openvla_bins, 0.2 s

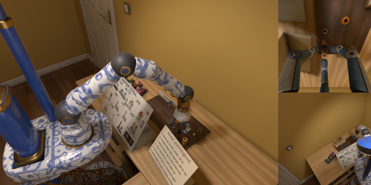R 224 191 1054, 4 74 67, 100 -9 4, 39, tips 0 -27 146, 24 14 146, -24 14 146. Base. Camera 978, -4 -74 -68

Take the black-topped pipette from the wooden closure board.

128 134 134 129 128 128 55 128 132 128 125 126 128 131 126 128 128 128 128
